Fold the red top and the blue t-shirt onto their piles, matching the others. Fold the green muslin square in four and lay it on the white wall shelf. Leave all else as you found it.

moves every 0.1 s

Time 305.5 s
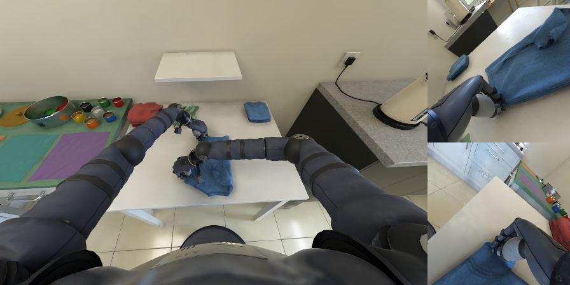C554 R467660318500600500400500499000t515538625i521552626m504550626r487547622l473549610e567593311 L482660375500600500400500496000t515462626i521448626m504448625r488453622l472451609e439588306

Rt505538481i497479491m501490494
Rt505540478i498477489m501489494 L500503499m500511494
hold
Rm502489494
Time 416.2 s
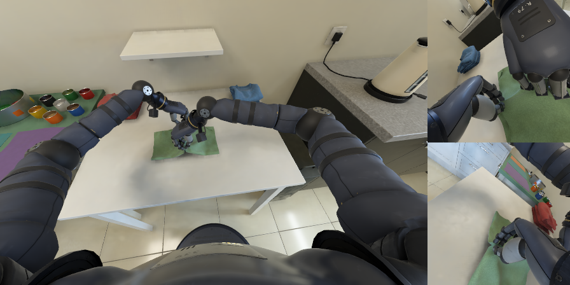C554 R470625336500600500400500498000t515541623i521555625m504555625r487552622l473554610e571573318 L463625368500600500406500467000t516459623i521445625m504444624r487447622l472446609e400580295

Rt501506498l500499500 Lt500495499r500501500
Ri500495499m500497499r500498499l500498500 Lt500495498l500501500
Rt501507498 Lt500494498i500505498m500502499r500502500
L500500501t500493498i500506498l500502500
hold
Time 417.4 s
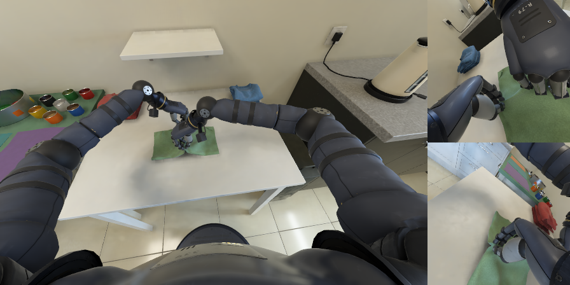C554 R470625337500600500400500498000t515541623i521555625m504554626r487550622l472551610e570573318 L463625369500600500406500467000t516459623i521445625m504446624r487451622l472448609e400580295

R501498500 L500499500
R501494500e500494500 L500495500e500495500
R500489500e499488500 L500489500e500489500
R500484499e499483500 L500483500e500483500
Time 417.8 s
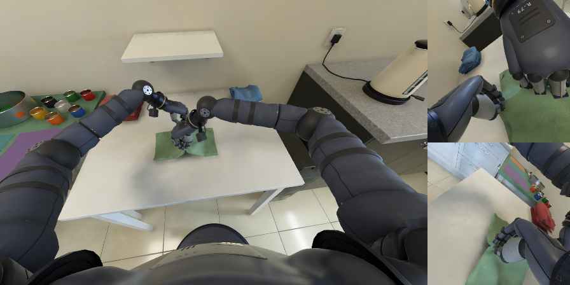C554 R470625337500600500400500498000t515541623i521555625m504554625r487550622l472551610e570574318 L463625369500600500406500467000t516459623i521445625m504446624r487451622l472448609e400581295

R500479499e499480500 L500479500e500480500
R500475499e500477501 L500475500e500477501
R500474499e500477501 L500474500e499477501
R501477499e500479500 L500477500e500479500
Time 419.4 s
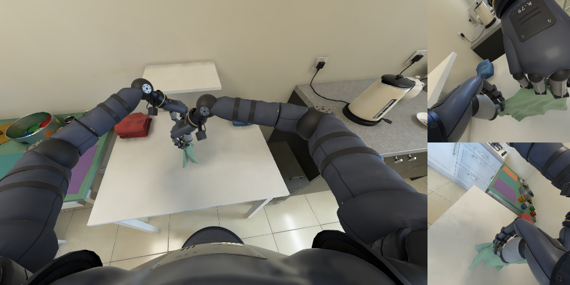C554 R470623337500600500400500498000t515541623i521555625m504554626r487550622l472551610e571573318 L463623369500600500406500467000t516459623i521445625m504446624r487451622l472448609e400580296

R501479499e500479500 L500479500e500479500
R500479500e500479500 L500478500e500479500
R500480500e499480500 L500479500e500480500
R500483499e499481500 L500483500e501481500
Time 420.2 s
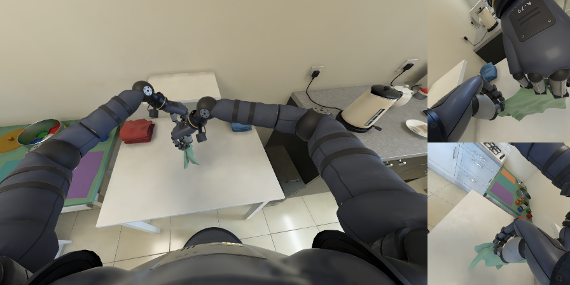C554 R470625337500600500400500498000t515541623i521555625m504554626r487550622l472551610e570573318 L463625369500600500406500467000t516459623i521445625m504446624r487451622l472448609e400580295

hold
hold
hold
hold
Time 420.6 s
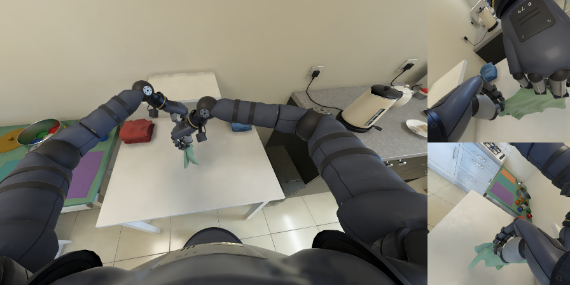C554 R470625337500600500400500498000t515541623i521555625m504554626r487550622l472551610e570573318 L463625369500600500406500467000t516459623i521445625m504446624r487451622l472448609e400580295

hold
hold
hold
hold
hold
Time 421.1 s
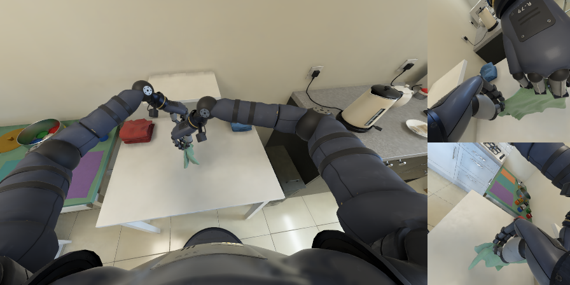C554 R470625337500600500400500498000t515541623i521555625m504554626r487550622l472551610e570573318 L463625369500600500406500467000t516459623i521445625m504446624r487451622l472448609e400580295

hold
hold
hold
R501499500 L501499500
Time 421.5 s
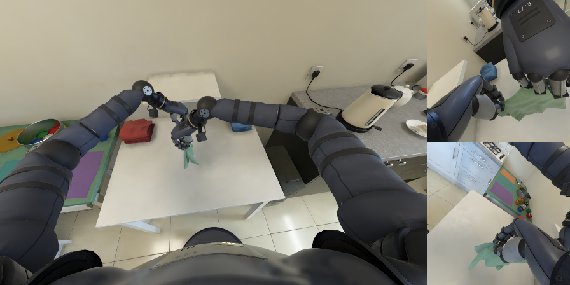C554 R470625337500600500400500498000t515541623i521555625m504554626r487550622l472551610e570573318 L463625369500600500406500467000t516459623i521445625m504446624r487451622l472448609e400580295

R503496499500499500500 L502496500
R506491499501499500500 L505491500501500499500
R510486498502499500500 L509486499503499498500
R514482498503498500500 L512482498504498498500
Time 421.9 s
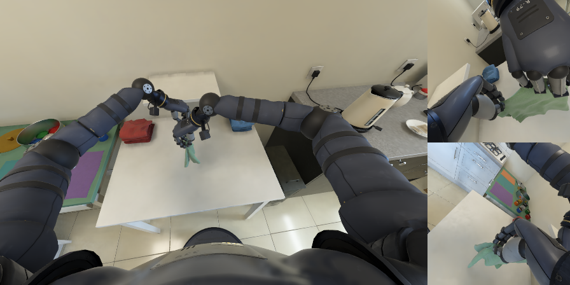C554 R472622336500600502400500497000t515541623i521555625m504554626r487550622l472551610e573571318 L466622368501600502406502467000t516459623i521445625m504446624r487451622l472448609e400579295

R517480498503498501500 L514479498503497498500
R518479498504498501500 L516478499503497498500
R519479499504498500500 L517479499504498498500
R520480499503498500500 L517480499504498497500
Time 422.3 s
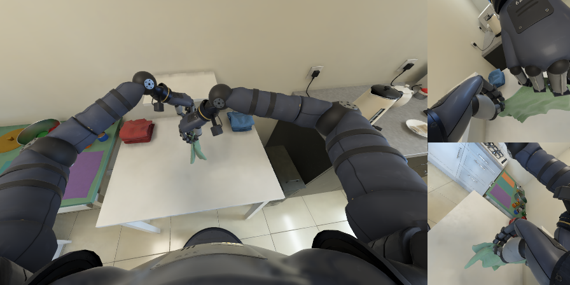C554 R480613336498600508400499494000t515541623i521555625m504554626r487550622l472551610e581567317 L472613368504600507407506463000t516459623i521445625m504446625r487451622l472448609e399577296

R520480500503498501500 L517480500504498497500
R520480500504497501500 L518481501504498498500
R521482500504497500500 L519481501503498498500
R522482501504498500500 L519482501503497497500
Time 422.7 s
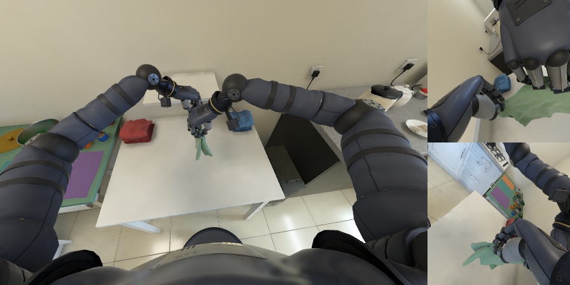C554 R490604337497599514401498490000t515541623i521555625m504554626r487550622l472551610e590564314 L481604369508599513409513460000t516459623i521445625m504446625r487451622l472448609e401576298

R522483502504498501500e520489492 L519483501504497498500e504492505
R522483502504498501500 L520484501504498499500
R523484502504498500500 L521484501504498499500
R523484502504498500500 L521485502504497498500
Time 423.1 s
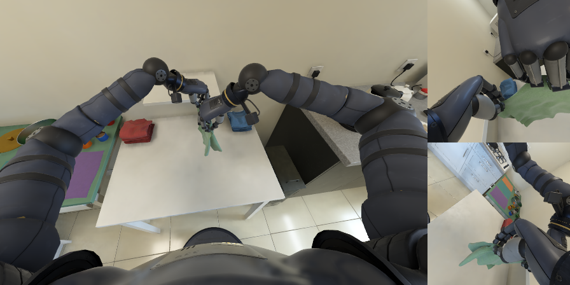C554 R498597338495598520401498487000t515541623i521555625m504554626r487550622l472551610e599560310 L489597369509598519411516458000t516459623i521445625m504446625r487451622l472448609e404572301

R524485503504498501500 L522485502504497498500
R525485503504498501500 L522485502505497499500
R526486503504498501500 L524485502505497499500
R526487503504498501500 L524487502504497499500
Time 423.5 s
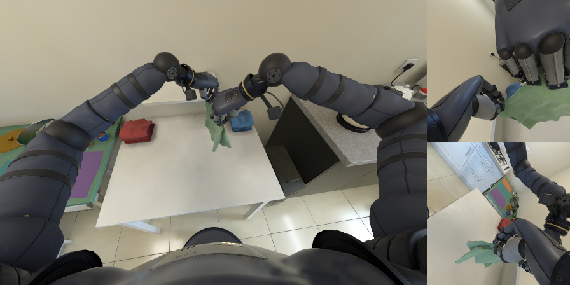C554 R510590340493596527401497483000t515541623i521555625m504554626r487550622l472551610e607558305 L500590371510596526413522455000t516459623i521445625m504446625r487451622l472448609e410571304

R526488502504498500500 L523488502504498499500t500493498
R524489503503498500500 L521489503504498499500
R518492502502498500500 L516492502503498499500i499507498
R512495502502499500500 L511495502m500502500l500501500
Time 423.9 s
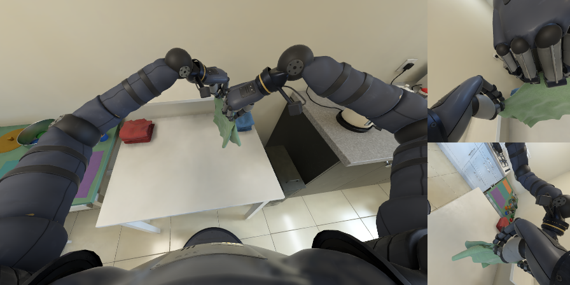C554 R518586341492595530402497481000t514541623i521555625m504554626r487550622l472551610e614557299 L507586372511595531415525454000t516459623i521445626m504446625r487451622l472448609e416569307

L505498501t500492497
R501499500 Lr500501500
Li500508497l501501500
hold
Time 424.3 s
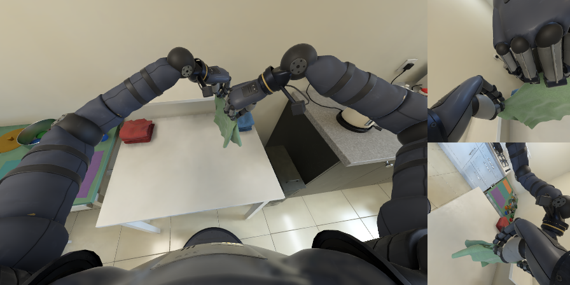C554 R520586341492595531402498480000t514541623i521554625m504554626r487550622l472551610e615557298 L509586372511595531415525454000t516459624i521445626m504447625r487451622l472449609e417569308

hold
B505500497
B517500490
B531499480
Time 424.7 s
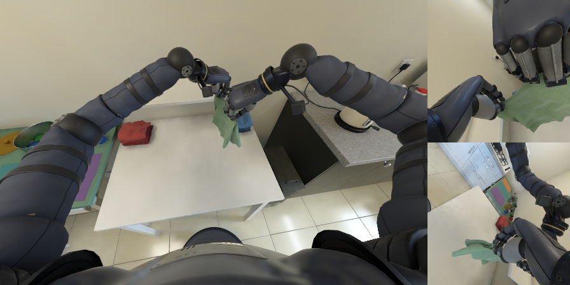C553 R520585342492594532402498480000t514541623i521555625m504554626r487550622l472551610e615557299 L509585373511594532415525454000t516459624i522446626m504447625r487452622l473450609e417569308

B544499472
R502503507 L502504507 B552499469
L502502505500500500500 B555498467
L501500501 B553498466
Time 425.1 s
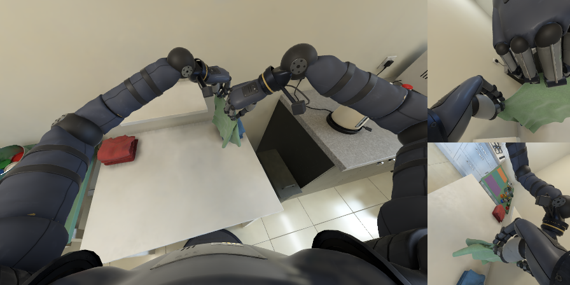C554 R520586341492595531402498480000t514541623i521554625m504554626r487550622l472551610e615557295 L509586372511594531415525454000t516459624i522446626m504447625r487452622l473450609e416569302

B546499472
B535499480
B522500487
L498498496
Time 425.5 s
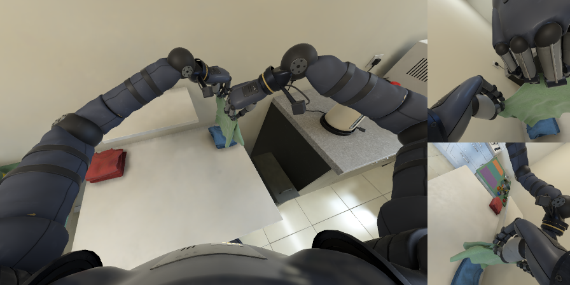C554 R520586341491595531402498480000t514541623i521554625m504554626r487550622l472551610e615557296 L509586372511595531415525454000t516459624i522446626m504447625r487452622l473450609e417569306

hold
hold
R499499497
hold
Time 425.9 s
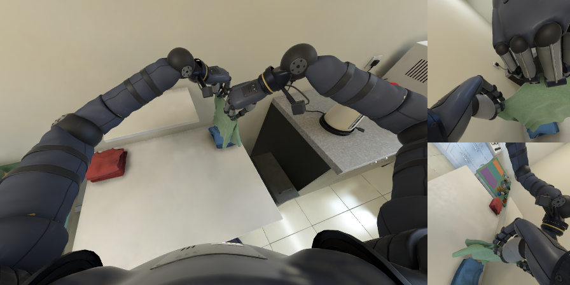C553 R520586341492595531402498480000t514541623i521554625m504554626r487550622l472551610e615557299 L509586372511594532415525454000t516459624i522446626m504447625r487452622l473450609e417569309

hold
hold
hold
hold
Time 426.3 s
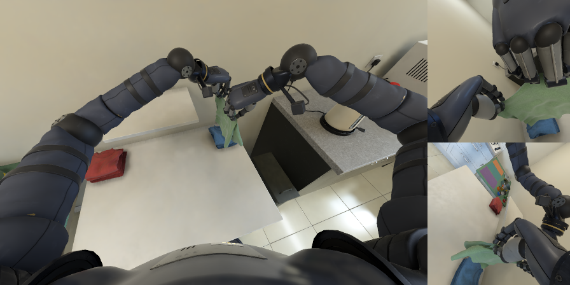C554 R520586341492595531402498480000t514541623i521554625m504554626r487550622l472551610e615557298 L509586372511594531415525454000t516459624i522446626m504447625r487452622l473450609e417569308

hold
hold
hold
hold
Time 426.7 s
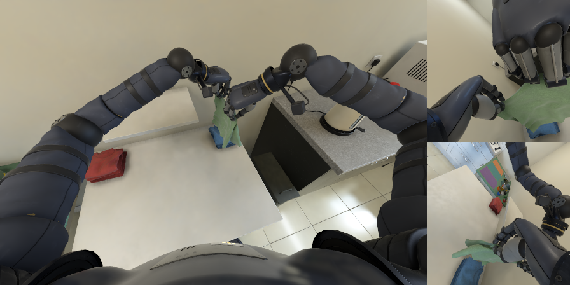C554 R520586341492595531402498480000t514541623i521554625m504554626r487550622l472551610e615557298 L509586372511594531415525454000t516459624i522446626m504447625r487452622l473450609e417569307

hold
hold
hold
hold
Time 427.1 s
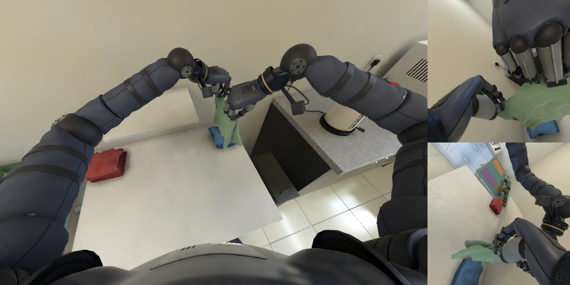C554 R520586341492595531402498480000t514541623i521554625m504554626r487550622l472551610e615557298 L509586372511594531415525454000t516459624i522446626m504447625r487452622l473450609e417569308

hold
hold
hold
hold
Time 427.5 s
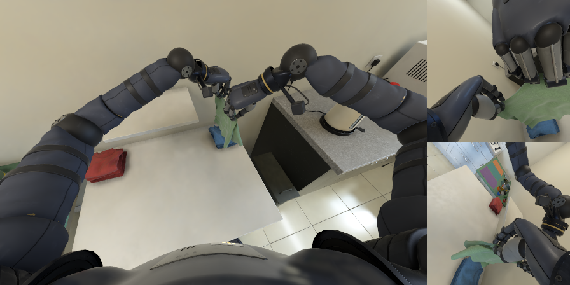C554 R520586341492595531402498480000t514541623i521554625m504554626r487550622l472551610e615557298 L509586372511594531415525454000t516459624i522446626m504447625r487452622l473450609e417569308

hold
hold
hold
hold
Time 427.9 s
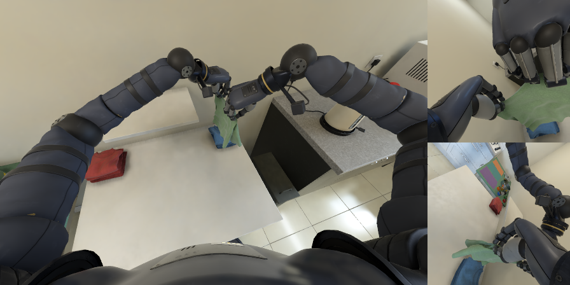C554 R520586341492595531402498480000t514541623i521554625m504554626r487550622l472551610e615557298 L509586372511594531415525454000t516459624i522446626m504447625r487452622l473450609e417569308

hold
hold
hold
hold
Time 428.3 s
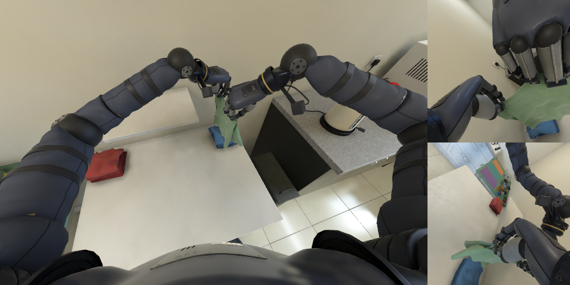C554 R520586341492595531402498480000t514541623i521554625m504554626r487550622l472551610e615557298 L509586372511594531415525454000t516459624i522446626m504447625r487452622l473450609e417569308

hold
hold
hold
hold
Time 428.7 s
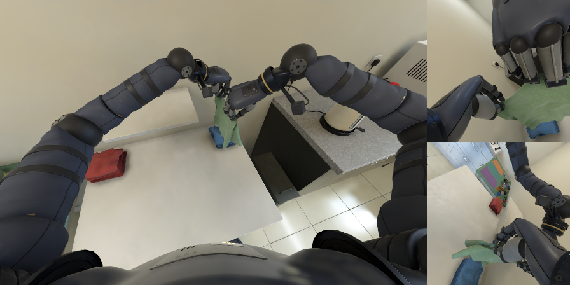C554 R520586341492595531402498480000t514541623i521554625m504554626r487550622l472551610e615557298 L509586372511594531415525454000t516459624i522446626m504447625r487452622l473450609e417569308

hold
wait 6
R498500503 L498500503
R496500507 L496500507
R493500512 L494500513
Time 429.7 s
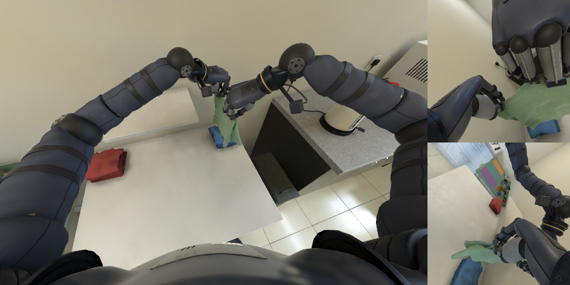C554 R519586343492595531402498480000t514541623i521554625m504554626r487550622l472551610e614557299 L508586373511594531415525454000t516459624i522446626m504447625r487452622l473450609e417569308

R491500516 L491500518
R489501519 L490500520
R487501520 L489500520
R487501519 L488501520
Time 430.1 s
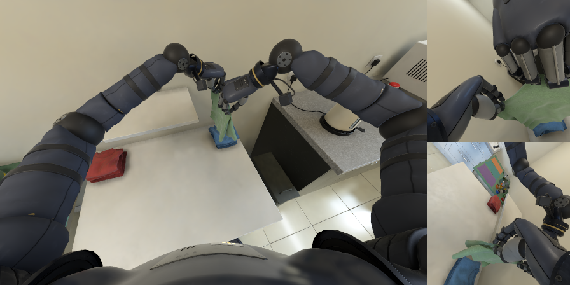C554 R515586350492595531402498480000t514541623i521554625m504554626r487550622l472551610e608558304 L504586381511594531415525454000t516459624i522446626m504447625r487452622l473450609e418568308

R487500519 L487501520500499500500
R487501519 L487501519
R486501518 L487501519
R486501518501500501500 L487501519
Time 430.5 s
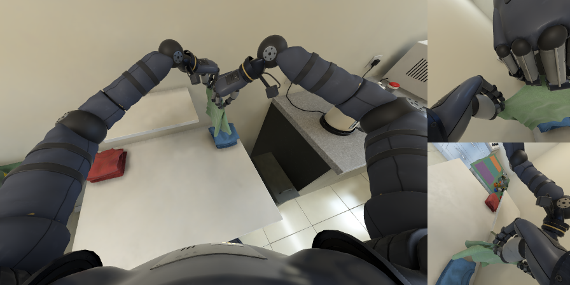C554 R509587358492595531402498480000t514541623i521554625m504554626r487550622l472551610e600558310 L498587390511594531415525453000t516459624i522446626m504447625r487452622l473450609e420567309

R486501518e483499510 L486501519
R485501519e480498511 L486502520
R484501520e479496511 L485502521
R484502521e477499511 L484502521
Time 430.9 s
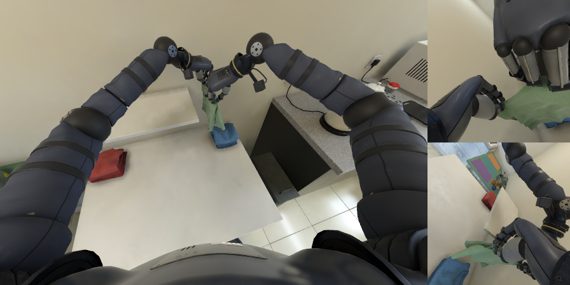C554 R502588367491595531402497480000t514541623i521554625m504555626r487550622l472551610e592558314 L492587398511594531415525453000t516459624i522446626m504447625r487452622l473450609e423566310

R484503520e477500510 L483503519
R484503515 L483503515
R484503509 L484504509
R483504503 L484504503
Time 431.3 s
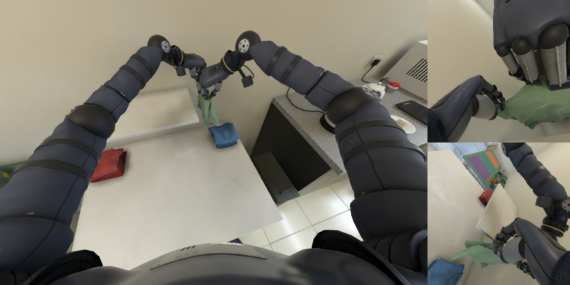C554 R496589373491595531402497480000t514541623i521554625m504554626r487550622l472551610e583558317 L485589405511594531415525453000t516459624i522446626m504447625r487452622l473450609e426565311

R482504498 L482504498
R480505494 L479505495
R478506493 L477506494
R476506492 L476507493
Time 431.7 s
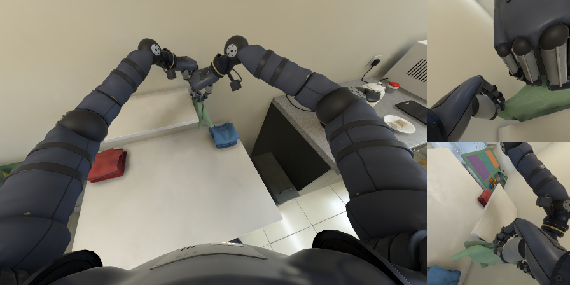C554 R487591372491594531402497480000t514541623i521554625m504554626r487549622l472551610e577559319 L477591404511594531415525453000t516459624i522446626m504447625r487452622l473450609e419568309

R475505493 L476506493e479504491
R476505493 L476506493
R477505492 L477505493
R478504492 L478505492
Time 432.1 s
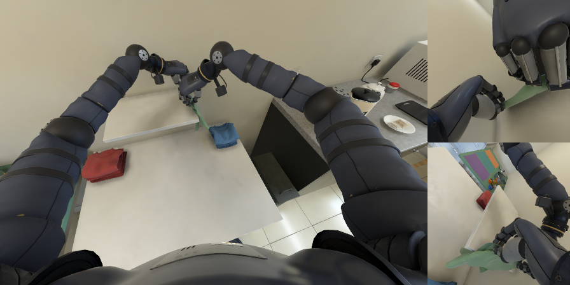C554 R477594369491594531402497480000t514541623i521554625m504554626r487549622l472551610e570560321 L467594401511594531415525453000t516459624i522446626m504447625r487452622l473450609e411570305

R479504493e485496503 L478504493
R479504493e486496502 L478504493
R478503493 L478503493
R478503492 L478503493
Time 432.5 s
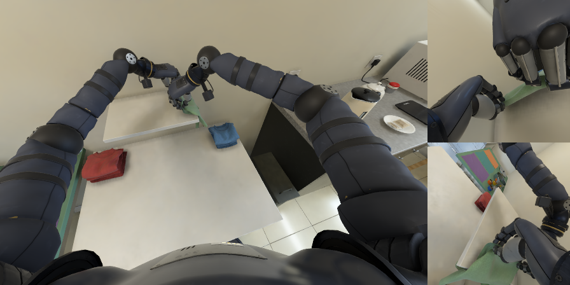C554 R467596366491594532402497480000t514541623i521554625m504554626r487549622l472551610e564559321 L457595397511594531415525453000t516459624i522446626m504447625r487452622l473450609e404572301

R478503492 L478504493
R478503492 L478503493
R478503492 L478503493
R478503492 L478503492
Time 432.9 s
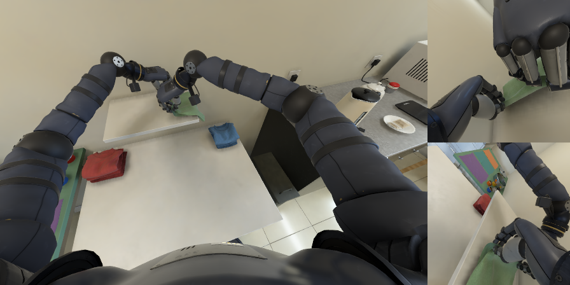C554 R458597363491594531402497480000t514541623i521554625m504554626r487549622l472551610e556559322 L448597394511594531415525453000t516459624i522446626m504447625r487452622l473450609e399574297

R478503492 L478503493
R478502493 L478502493
R478502493 L478503493
R478502492e482497498 L478502493
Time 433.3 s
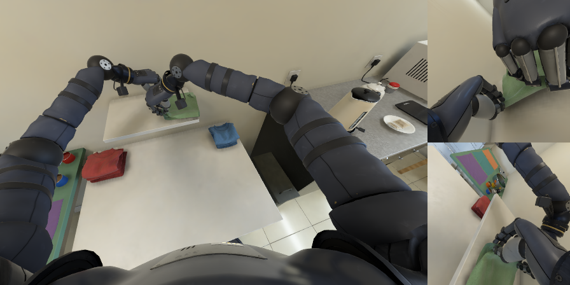C554 R449598360491595531402497480000t514541623i521554625m504554626r487549622l472551610e548559321 L439598392511594531415525453000t516459624i522446626m504447625r487452622l473450609e394575292

R478502492e482492498 L478502493
R478502492e480490498 L478502493
R478502493e479492497 L477503493
R478501493 L478502493e489497490
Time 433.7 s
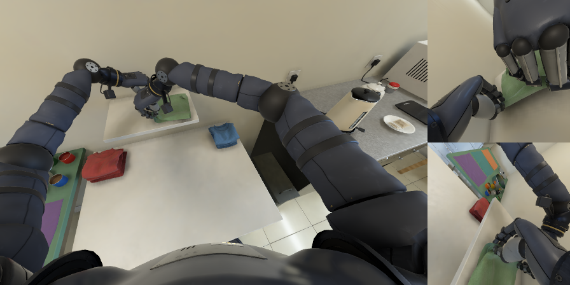C554 R440599357491594531402497480000t514541623i521554625m504554626r487549622l472551610e539556320 L430599389511594531415525453000t516459624i522446626m504447625r487452622l473450609e389575288

R478501492 L478502493
R478501492 L478501493
R479502492 L479502493
R479501493 L479501493
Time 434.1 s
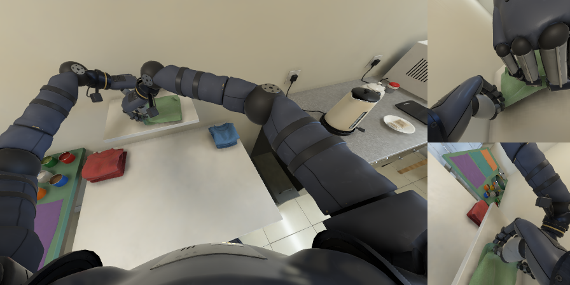C554 R430600354491595531402497480000t514541623i521554625m504554626r487549622l472551610e530556317 L420600386511594531415525453000t516459624i522446626m504447625r487452622l473450609e385575285

R481501494 L481502494
R485501495 L485501495
R491501496 L490500497
R496500498 L496500499
